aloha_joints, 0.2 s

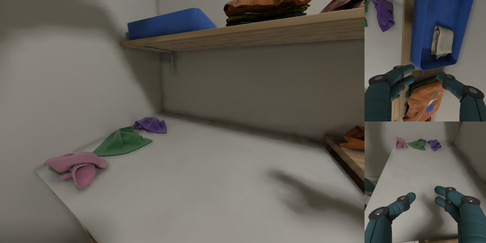R joints 32 59 -10 100 108 -75 27, 459 -225 981, 15 80 -59, 99 -10 12, 35, tips 0 -27 146, 12 26 146, -12 25 147. L joints 119 61 -70 68 85 -87 -143, 630 248 1325, 63 1 -78, 78 4 63, 40, tips 0 30 145, 12 -28 147, -12 -28 147. Torso joints 483. Base. Head 26 24. Camera 192 40 1073, 82 40 -41, 43 -90 0
[2.083, 1.066, -1.230, 1.192, 1.490, -1.510, -2.503, 0.32, 0.000, 0.030, 0.145, 0.012, -0.028, 0.147, -0.012, -0.028, 0.147, 0.551, 1.037, -0.174, 1.738, 1.893, -1.313, 0.468, 0.28, 0.000, -0.027, 0.146, 0.012, 0.026, 0.146, -0.012, 0.025, 0.147, 0.483, 0.000, 0.000, 0.000, 0.450, 0.421]

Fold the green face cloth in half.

[2.070, 1.141, -1.213, 1.346, 1.498, -1.541, -2.357, 0.40, 0.000, 0.034, 0.145, 0.012, -0.033, 0.147, -0.012, -0.033, 0.146, 0.551, 1.037, -0.174, 1.737, 1.893, -1.313, 0.468, 0.28, 0.000, -0.027, 0.146, 0.012, 0.026, 0.146, -0.012, 0.026, 0.146, 0.483, 0.000, 0.000, 0.000, 0.450, 0.421]
